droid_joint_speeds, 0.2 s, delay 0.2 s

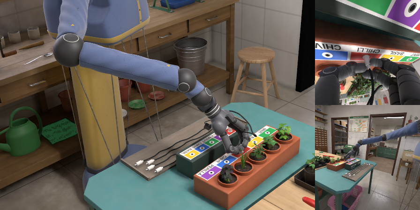R joints 69 58 -87 86 -36 -14 21, 952 -450 876, 59 17 -79, -1 98 21, 0, tips 0 -13 158, 15 14 160, -15 -2 155. Torso joints 797. Base. Camera 1501 -1843 1878, -49 73 -47, 85 52 -7

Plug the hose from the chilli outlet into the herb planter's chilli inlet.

[0.00, 0.00, 0.00, 0.01, 0.00, 0.00, 0.00, 0.97, 0.000, -0.018, -0.003, 0.000, 0.016, 0.001, 0.000, 0.011, 0.001, 0.001, 0.000, 0.000, 0.00]
